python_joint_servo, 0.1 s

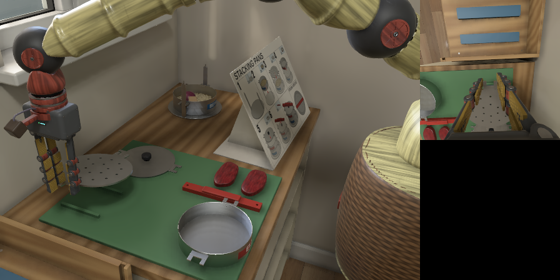R joints -35 62 -8 60 0 64 118, 690 467 140, 1 1 -100, 99 12 1, 35. Torso joints 229. Base. Camera 119 877 626, 42 -75 -51, -87 -50 2
arm.servo_j([-0.614, 1.088, -0.138, 1.054, 0.004, 1.118, 2.060])
arm.gripper.move(0.035)
torso.move(0.229)
base.move(0.000, 0.000, 0.000)

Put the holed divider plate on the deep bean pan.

arm.servo_j([-0.611, 1.080, -0.138, 1.059, 0.000, 1.121, 2.059])
arm.gripper.move(0.000)
